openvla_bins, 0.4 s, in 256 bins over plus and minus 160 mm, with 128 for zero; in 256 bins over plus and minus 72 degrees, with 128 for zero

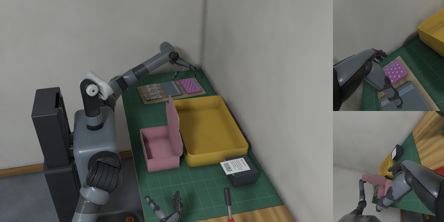R -13 318 1213, -31 -68 66, 90 3 44, 96, tips 17 -13 122, 29 106 123, 6 107 125, -18 107 121. L 110 -209 2026, 2 81 59, -96 18 -22, 96, tips 17 24 117, 30 -118 117, 6 -119 118, -19 -118 114. Base. Camera 1912, 0 -80 -59

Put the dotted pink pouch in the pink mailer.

128 128 128 128 128 128 255 128 128 128 128 128 128 128 128 128 128 128 128 156 126 160 128 128 128 255 128 131 127 128 131 130 128 130 129 128 130 129 128 128 128
